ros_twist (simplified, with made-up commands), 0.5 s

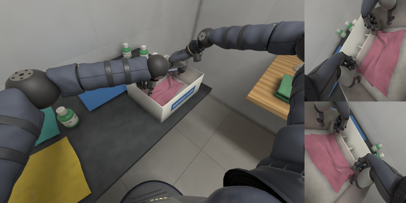R 628 -283 80, 8 -6 -99, 55 84 0, 29, tips 15 25 125, 21 69 126, 4 69 126, -12 68 121, -28 70 110. L 535 -111 79, 0 10 -99, -100 -1 0, 29, tips 15 -25 124, 21 -69 125, 4 -68 125, -12 -68 122, -28 -71 109. Base. Head -15 50. Camera 125 -20 496, 62 -17 -77, -26 -97 0

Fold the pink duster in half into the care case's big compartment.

right_twist: {linear: {x: -0.002, y: 0.000, z: 0.044}, angular: {x: 0.00, y: -0.02, z: 0.00}}
right_gripper: {position: 0.030}
right_thumb: {thumb_x: 0.000, thumb_y: 0.000, thumb_z: 0.000}
right_index: {index_x: 0.000, index_y: 0.002, index_z: -0.002}
right_middle: {middle_x: 0.000, middle_y: 0.002, middle_z: -0.002}
right_ring: {ring_x: 0.000, ring_y: 0.003, ring_z: 0.001}
right_little: {little_x: 0.000, little_y: 0.000, little_z: 0.000}
left_twist: {linear: {x: -0.002, y: -0.002, z: 0.047}, angular: {x: 0.00, y: 0.00, z: 0.00}}
left_gripper: {position: 0.029}
left_thumb: {thumb_x: 0.000, thumb_y: 0.000, thumb_z: 0.000}
left_index: {index_x: 0.000, index_y: 0.000, index_z: 0.000}
left_middle: {middle_x: 0.000, middle_y: -0.003, middle_z: 0.001}
left_ring: {ring_x: 0.000, ring_y: -0.002, ring_z: 0.000}
left_little: {little_x: 0.000, little_y: 0.000, little_z: 0.000}
cmd_vel: {linear: {x: 0.000, y: 0.000}, angular: {z: 0.000}}
head: {pan: 0.00, tilt: 0.00}
